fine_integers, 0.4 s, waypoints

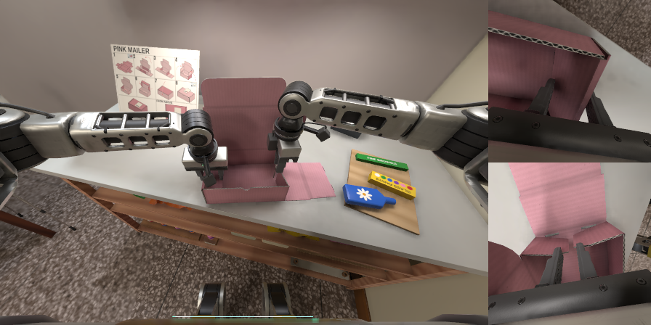R 439 -107 79, 1 0 -100, -100 -4 -1, 23. L 423 101 45, 15 2 -99, -5 100 2, 48. Base. Head 0 49. Camera 116 0 456, 66 0 -75, 0 -100 0
43943,-10657,7928,-22630,21680,-48,2314,42284,10131,4486,-685,29889,320,4768,0,0,0,-14,8493

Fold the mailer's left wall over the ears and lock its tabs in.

43894,-10834,6960,-22762,21737,22,2324,44085,10928,2686,-551,27260,356,2876,-60,13,-2,28,8481
